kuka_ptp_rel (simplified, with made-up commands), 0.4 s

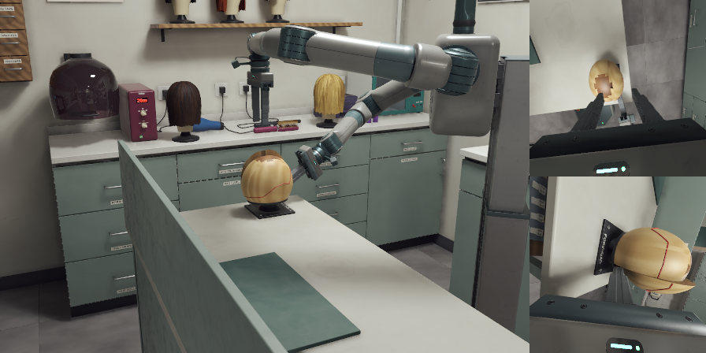R joints 58 35 -97 105 2 -28 -24, 632 13 69, 55 66 -50, 32 39 86, 0. L joints 101 17 -98 75 -79 88 100, 696 60 319, 0 0 -100, 67 -74 0, 66. Torso joints 845. Base. Camera 94 1742 635, 32 -91 -28, -94 -33 -1

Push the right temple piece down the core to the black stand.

R: PTP_REL {A1 -1.28, A2 0.35, A3 0.45, A4 -0.25, A5 -1.12, A6 0.47, A7 0.01}
